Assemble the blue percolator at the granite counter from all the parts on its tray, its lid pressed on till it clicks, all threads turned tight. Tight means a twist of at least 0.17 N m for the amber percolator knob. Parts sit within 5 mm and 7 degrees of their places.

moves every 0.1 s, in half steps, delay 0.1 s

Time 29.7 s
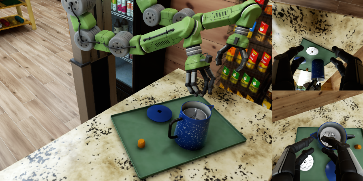C536 R570636432524582448409500458020t518482647i518518647m482519647r482482646e487612490 L614636487479594473579500438077t518547647i518454647m482454647r482546647e565600544

R529562573
R525572565
R520578556
R514576540
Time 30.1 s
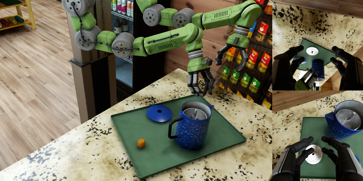C536 R577649449523582448409499458020t518482647i518518647m482519647r482482646e489617498 L615636487479594473579500438077t518547647i518454647m482454647r482546647e565600544

R508570525
R502554514
R499536506
R496518503
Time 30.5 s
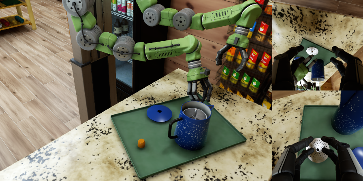C536 R580665455523582448409499458020t518482647i518518647m482519647r482482646e489622500 L615637487479594473579500438077t518547647i518454647m482454647r482546647e565600544

R496510501
hold
hold
hold
